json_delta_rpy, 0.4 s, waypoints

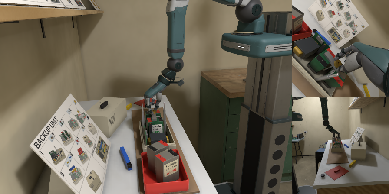R 534 24 144, 1 -2 -100, 100 5 1, 1, tips 2 35 124, 29 59 125, 7 44 69. Camera 785 1007 587, -20 -92 -35, -97 23 -5

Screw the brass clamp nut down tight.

{"arm": {"position": {"x": -0.8, "y": -0.7, "z": 0.6}, "rotation": {"roll": 0.1, "pitch": 0.2, "yaw": -0.2}, "grip": 0.00, "thumb": {"thumb_x": 12.7, "thumb_y": 7.2, "thumb_z": -1.9}, "index": {"index_x": -7.4, "index_y": -9.3, "index_z": -3.5}, "middle": {"middle_x": 0.0, "middle_y": 0.0, "middle_z": -0.8}}}
